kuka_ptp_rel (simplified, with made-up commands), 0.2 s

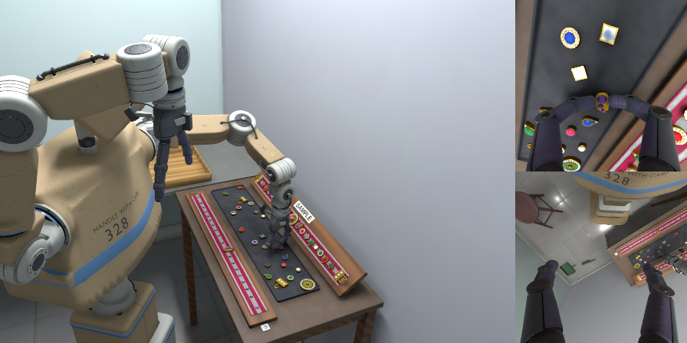R joints 170 1 -146 75 51 100 174, 280 -98 540, 0 0 -100, 0 100 0, 126, tips 0 -74 146, 0 74 147. L joints 90 40 -119 78 -61 5 12, 426 369 14, 0 0 -100, 47 88 0, 16, tips 0 18 130, 0 -15 130. Torso joints 521. Base. Camera 589 -758 947, -18 85 -49, 97 22 2

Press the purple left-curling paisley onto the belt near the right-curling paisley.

R: PTP_REL {A1 0.13, A2 -0.07, A3 -0.26, A4 0.23, A5 0.26, A6 -0.26, A7 0.04}
L: PTP_REL {A1 2.99, A2 2.20, A3 -1.05, A4 5.88, A5 -0.84, A6 -1.11, A7 6.55}
L: GRIP(0.8)
L: SET_thumb({thumb_x 0.0, thumb_y -2.4, thumb_z -1.2})
L: SET_index({index_x 0.0, index_y 2.5, index_z -0.7})
SET_torso({t1 0.8})
